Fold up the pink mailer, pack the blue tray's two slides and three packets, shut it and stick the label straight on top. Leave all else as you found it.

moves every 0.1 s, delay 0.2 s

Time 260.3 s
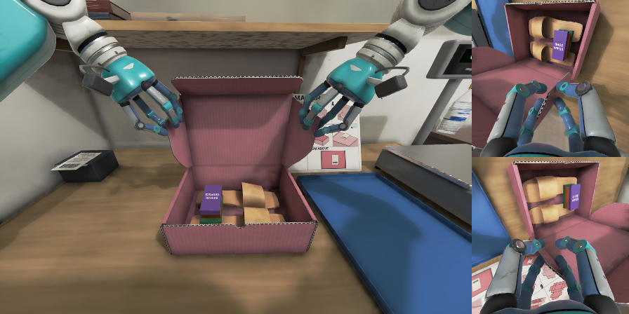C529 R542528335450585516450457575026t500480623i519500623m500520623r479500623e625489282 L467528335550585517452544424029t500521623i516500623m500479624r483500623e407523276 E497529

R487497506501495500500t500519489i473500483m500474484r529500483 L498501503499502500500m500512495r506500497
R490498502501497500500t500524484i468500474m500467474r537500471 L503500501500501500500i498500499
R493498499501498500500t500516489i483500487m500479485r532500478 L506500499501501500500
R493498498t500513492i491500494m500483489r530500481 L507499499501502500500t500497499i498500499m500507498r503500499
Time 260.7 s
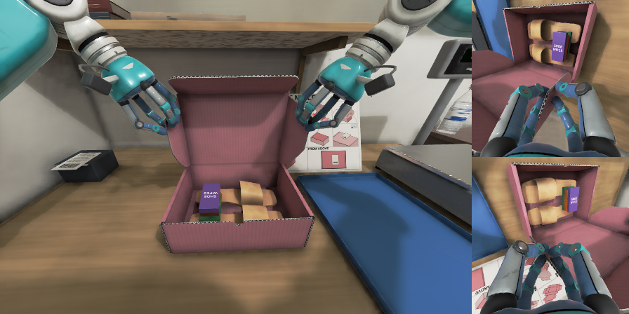C529 R539527337450586513446457572006t500489620i502500614m500508617r482500622e622490285 L466528335550585515450543424021t500519623i510500620m500485622r488500620e407522276 E497529

R491497498501498501500t500512491i490500493m500482488r531500479 L508499499t500498499i496500498m500507498r504500499
R491497498501497501500t500513491i489500492m500481487r532500478 L508499499501502500500t500497499i494500497m500508497r506500498
R493497499t500514490i488500491m500480486r533500477 L507499499t500497498i492500495m500509495r507500497
Rt500515489i487500490m500479484r534500476 Lt500497498i490500494m500510494r508500496
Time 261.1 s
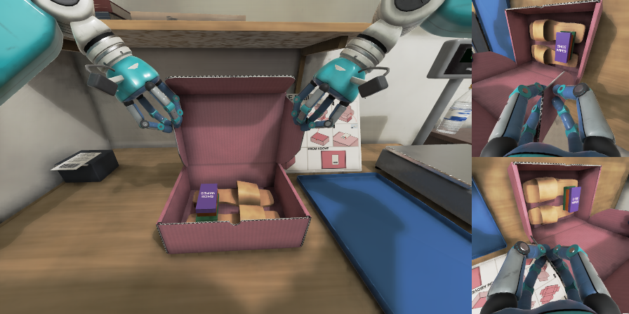C529 R537528337451586514444457571004t500490619i501500614m500508618r481500623e621490286 L469528335549586516450543425013t500514621i512500622m500488622r488500620e408522277 E497529

Ri487500488m500479483r535500474 Lt500497498i489500493m500511493r510500495
R500499499500500500500t500516488i486500488m500478482r536500473 L500498499500500500500t500497499i488500493m500511493r511500495
Rt500517487i485500487m500477481r537500472 Lt500497499i487500493m500512493r512500495
Lt500498499i486500492m500513492r513500494
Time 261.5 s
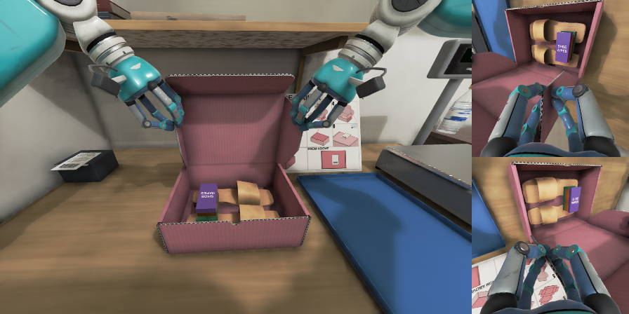C529 R536528337452586514444457571004t500490619i500500614m500508618r481500622e620490287 L469528336548586516450542425008t500511619i512500621m500489621r488500620e409521277 E497529

R497497498t500517486i484500485m500476479r537500470 Lt500497498i486500491m500514491r515500493
Rt500518486i483500485m500475479r538500469 Li485500491m500515491r516500492
Rt500519485i482500484m500474478r539500468 Lt500496498i484500490m500516490r517500491
R494495497499497503500m500474477r539500467 L505499498502504498500t500496497i483500488m500518488r518500490
R492495494500495504500t500520484i481500483m500473476r540500466 L508500496504506498500t500495497i482500488r519500489
R492503482503497504500t500520483i481500481m500472474r541500464 L509507484507504498500i480500486m500519486r520500488
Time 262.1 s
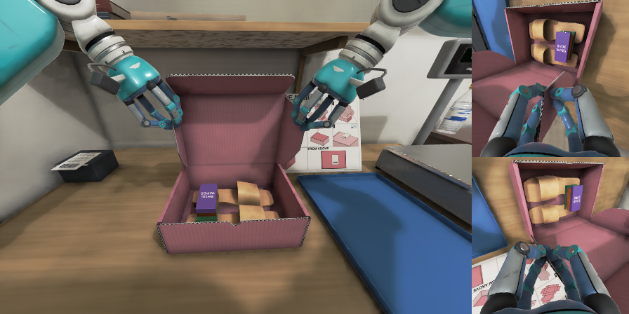C529 R537528337452587515444457571003t500491619i500500613m500508617r482500622e620490286 L468528336548586516450542424006t500508618i511500621m500490621r488500620e408521277 E497529

R493511469507500504500i480500480r542500463 L509515470510501498500t500496498i479500485m500521486r521500488
R494513468508499503500t500521482i479500479m500471473r543500462 L508517469509501498500i478500484m500521485r522500488
R494510477506497503500 L506515477506503499500t500495497i477500483m500522484r523500487
R495509484504497503500 L506514484505503499500t500494496i476500482m500523483r524500486
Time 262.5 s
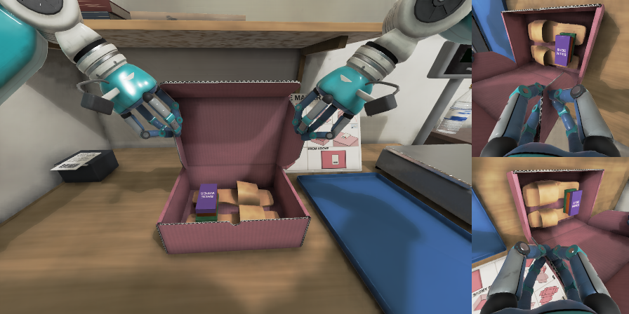C529 R536532330450584521446451568003t500491619i500500614m500507617r480500622e624492283 L470531328549584525450550429003t500506616i512500621m500490620r488500619e406527272 E497529

R495508486503497502500 L506514486504503499500i475500480m500524482r524500485
R495504489 L505512489502503499500t500493495i474500479m500525481r525500484
Li473500478m500525480r526500483
Lt500492494i472500477m500526479
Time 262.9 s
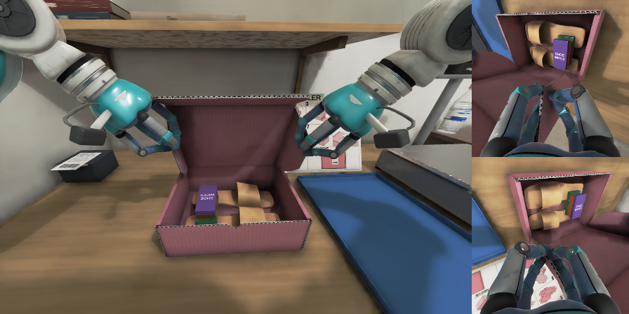C529 R536536324450582528446445564003t500491619i500500614m500507617r480500622e628495278 L471535323549581532451556433002t500506616i512500621m500490620r488500618e404533264 E497529

Li471500476m500527478r527500482
R496497498 Lt500491493i471500475m500528477r528500481
R495497499 L504504499t500490493i470500474m500529476r529500480
R493497501 L504504500t500490492i469500473m500529475r530500479
R492496502 L504503501t500489492i468500472m500530474r530500478
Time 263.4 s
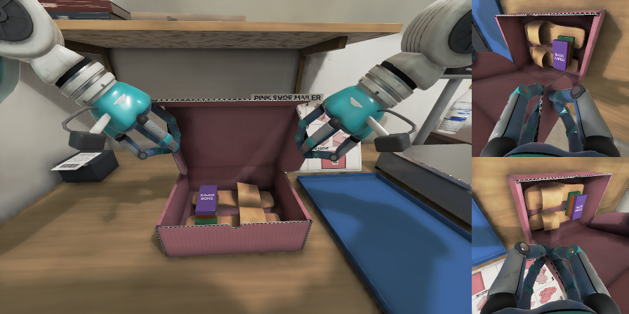C529 R536537324450582529446445564003t500491619i500500614m500507617r480500622e628496278 L471536323549581532451556433002t500506616i511500621m500490620r488500618e403534263 E497529

R491496503 L503502503t500488491i468500471m500531473r531500477
R490497502 Li467500470m500531472r532500476
R488498499 Lt500488490i466500468m500532470r532500474
R486498498 Lt500487489i466500467m500533469r533500473
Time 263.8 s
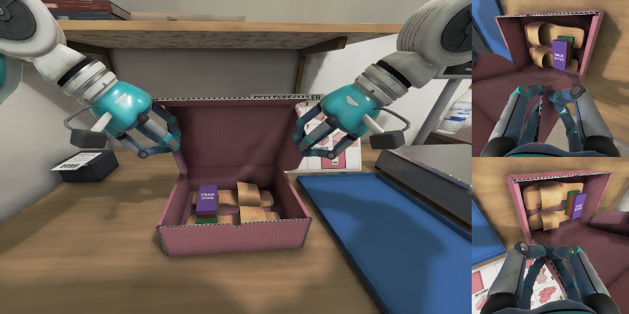C529 R535536325451582529446445564003t500491619i500500614m500507617r480500622e626496279 L470535323549581532451555433001t500505616i511500621m500490620r488500618e403533264 E497529

R486498498 Li465500466m500533468r534500472
Rt500522481i478500477m500471472 Lt500486489i465500465m500534467
Lt500486489i464500464m500534466r535500471
hold
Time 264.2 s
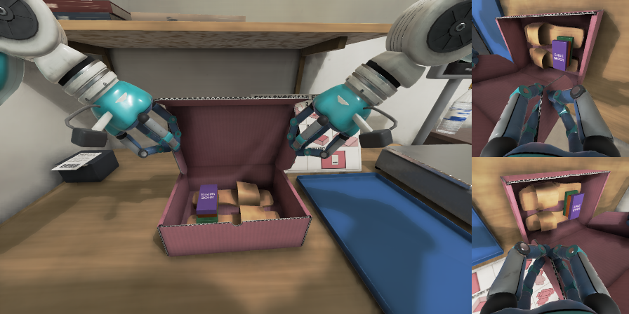C529 R532536326451582528446446565003t500491619i501500615m500507618r479500622e624497281 L470536324549582531451555433001t500505615i511500621m500490620r488500618e403533264 E497529

R493497498i477500475
R493497498500496503500
R492498497 L504503499501504499500
R491500495 L504505498
R491503493502495503500 L504508495502503499500
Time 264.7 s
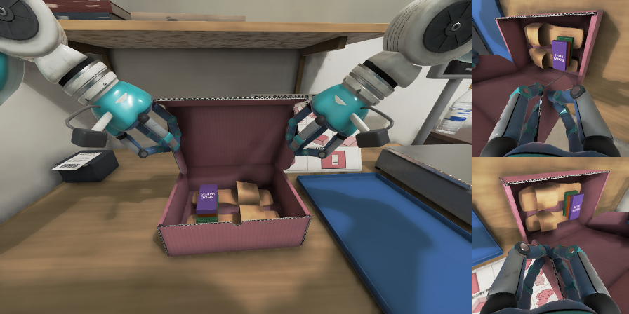C529 R531537326451583528446446565003t500491619i501500615m500507618r479500622e624497282 L470536324548582531451555433001t500505615i511500621m500491620r488500618e403533264 E497529

R492506490503495503500 L504510493503503499500
R493508488504495503500 L505512491504503499500
R494509488504495503500 L504513491504503499500
R494510489503495503500 L504514491504503499500
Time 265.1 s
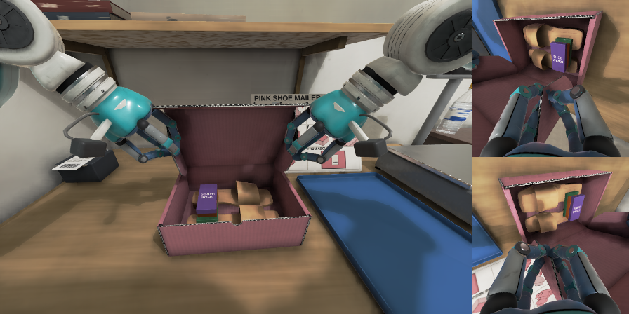C529 R531539324451582531447444563003t500491619i501500615m500507618r478500622e624499281 L471538322548581534450557435001t500505615i511500621m500491620r489500618e403535261 E497529

R495510489502495503500t500521482i476500473 L504514492503503500500t500485488i464500463
R495511490503495503500 L504514493503503500500
R495511490503495503500 L503514493503503499500
R496511490502496503500 L503515493503503499500
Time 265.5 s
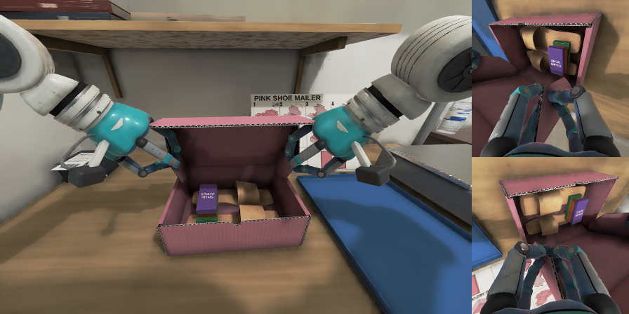C529 R531543321451579536446440560002t500491619i502500616m500507618r479500622e625503278 L471542318548579539450561439001t500505615i511500621m500491620r489500617e401538255 E497529

R496511491502496503500 L502515493503503500500
R497511492503495503500i476500472r544500464 L501515494503503500500r533500474
R497511492503495503500 L501515494502503500500
R497507494 L501511496
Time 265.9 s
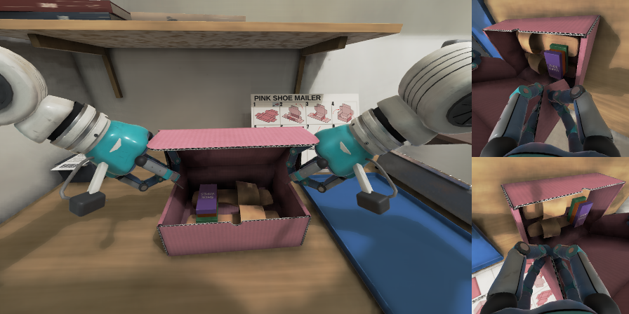C529 R531549318450577540447436556002t500491619i502500616m500507617r480500621e626508273 L471547316548576544449565443000t500505615i511500621m500491620r489500617e400541249 E497529

L501507499
R496499497499496501500 L501505500498502499500
Rt500520483i475500471r543500466
L501504500
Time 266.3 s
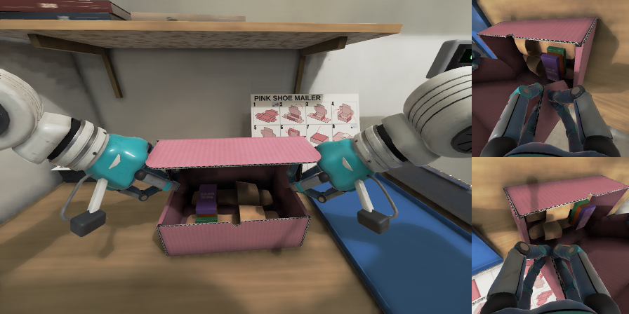C529 R532552317449575543447434553001t500491619i502500616m500507617r480500621e627511271 L471550314548575547448567446000t500505615i511500621m500491620r490500617e399543245 E497529

Rt500517487i478500477m500476479r537500475
R496498498499494501500t500507495i490500492m500490493r516500493
R497497498500492500500t500499500i501500500m500501500r500500501
R498497499500492500500t500498500i502500500m500502500r499500500
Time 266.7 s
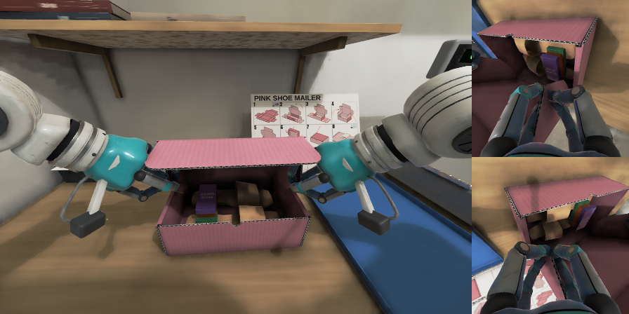C529 R532552316449575543447434553002t500491619i502500616m500507618r480500621e627511271 L471550314548574547448567447000t500505615i511500621m500491620r490500617e399543245 E497529

R499497500500492499500t500497500i502500500m500502500r498500500
R500497500501493499500t500496500i502500499m500502499r497500500
R501497500501494499500t500488502i515500503m500510502r492500501
R503496498499496499500t500487503i521500505m500512503r490500501
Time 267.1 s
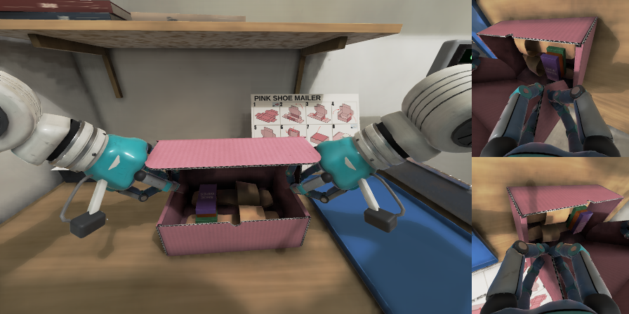C529 R531552316447576538441435547009t500488619i506500617m500510619r477500622e628508272 L471550314548574547448567447000t500505615i511500621m500491620r490500617e399543245 E497529

R506495496497498499500t500490503i519500505m500512504r490500501 Lt500485487i464500462m500534465r532500475
R507495495495498499500t500495502i510500503m500509503r492500501
R508494494495498499500r498500500
R510496488492499499500t500499501i501500501r504500500e507484499
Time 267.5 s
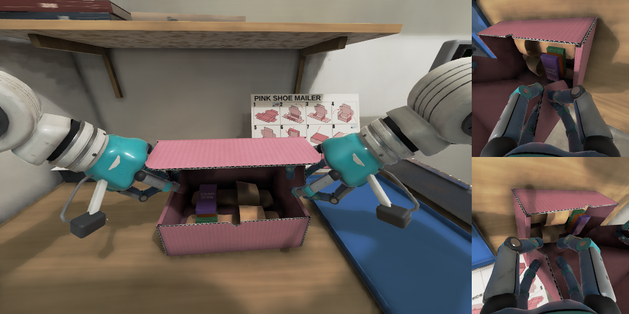C529 R533550315446577534438437546033t500476622i524500622m500522622r467500623e629505272 L471550314547574547448567447000t500505615i511500621m500491620r490500617e399543245 E497529

R513497481488500498500t500494501i505500501m500506501r502500500
R526492486488502494500t500486500i513500500m500514500r493500500
R539485496489503489500t500494500i504500500m500504500r501500500
R537474506491502487500t500492500i509500500m500509500r493500500
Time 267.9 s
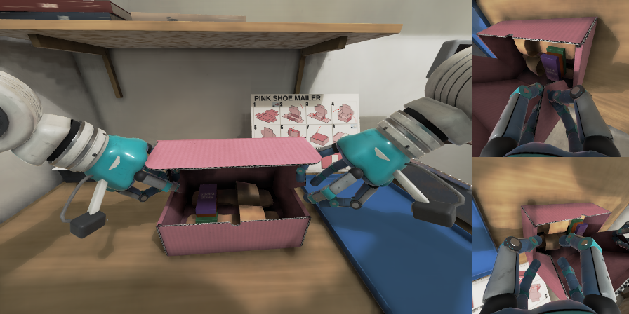C529 R538549308448583522436445554042t500471623i528500623m500528623r467500623e633498271 L471550314547574547448567447000t500505615i511500621m500491620r490500617e399543245 E497529

R526466514493501487500t500488500i514500500m500514500r487500500 Lm501534465r532500476
R515459520494501487500t500481500i520500500m500521500r480500500
R506455524494500488500r485500500
R493459521492499487500
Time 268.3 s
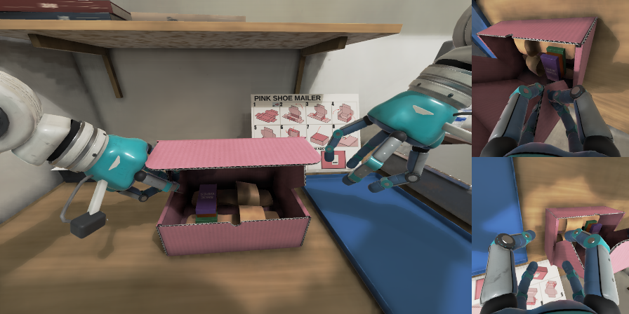C529 R553537312465593513429465561069t500458624i541500623m500541624r457500624e636484271 L471550314547574547448567447000t500505615i511500621m500491620r490500617e399543245 E497529

R480465515490500485500
R464474509488500483500i502500500
R454483504486500483500
R456490501490500487500
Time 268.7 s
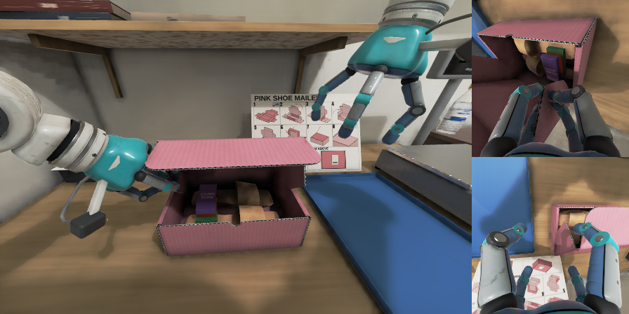C529 R548521319485599501424488564094t500446623i553500623m500554623r446500623e624476285 L471550314547574547448567447000t500505615i511500621m500491620r490500617e399543245 E497529

R464494499 Lt500485486m501534465r532500477
R470497498
R471499498500500500500
R470500498
